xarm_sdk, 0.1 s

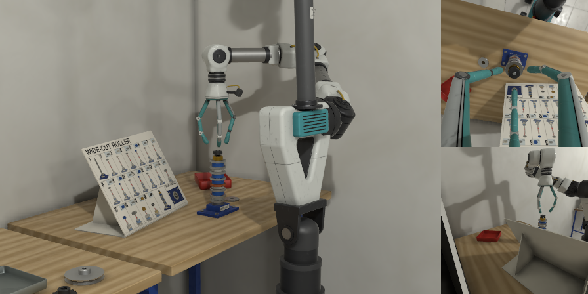R 446 -115 250, -1 0 -100, 16 99 0, 64, tips 0 -37 200, 34 20 200, -34 20 200. Base. Camera -1041 1406 606, 69 -71 -17, -72 -70 0
arm.set_servo_cartesian([446.0, -114.9, 250.0, -179.8, -0.3, 170.9])
arm.set_gripper_position(311)
arm.move_thumb(0.0, -36.6, 199.8)
arm.move_index(34.1, 19.7, 199.8)
arm.move_middle(-34.1, 19.7, 199.8)
base.move(0.0, 0.0, 0.0)

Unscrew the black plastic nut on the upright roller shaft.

arm.set_servo_cartesian([446.2, -114.3, 243.1, -179.9, -0.4, 170.2])
arm.set_gripper_position(237)
arm.move_thumb(0.0, -31.5, 199.8)
arm.move_index(27.3, 15.6, 199.8)
arm.move_middle(-27.3, 15.6, 199.8)
base.move(0.1, 0.2, 0.0)
